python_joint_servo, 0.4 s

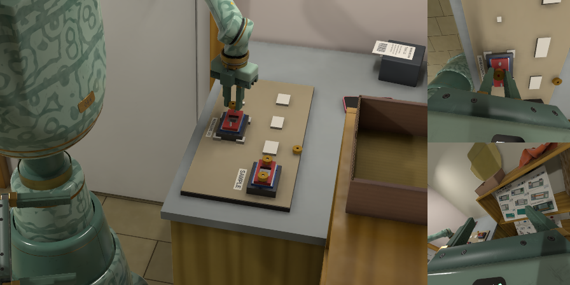R joints -24 48 40 106 -71 62 -61, 407 -446 384, 80 60 -10, 52 -76 -37, 110. L joints 32 65 -62 108 83 -84 -30, 338 354 88, 0 0 -100, 99 -11 0, 23. Torso joints 453. Base. Camera 860 -967 1071, -31 72 -62, 92 40 1
right.servo_j([-0.411, 0.831, 0.702, 1.855, -1.236, 1.082, -1.071])
right.gripper.move(0.110)
left.servo_j([0.560, 1.139, -1.081, 1.887, 1.446, -1.466, -0.521])
left.gripper.move(0.023)
torso.move(0.453)
base.move(0.000, 0.000, 0.000)

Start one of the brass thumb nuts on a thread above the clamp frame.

left.servo_j([0.555, 1.145, -1.078, 1.877, 1.447, -1.454, -0.538])
left.gripper.move(0.020)
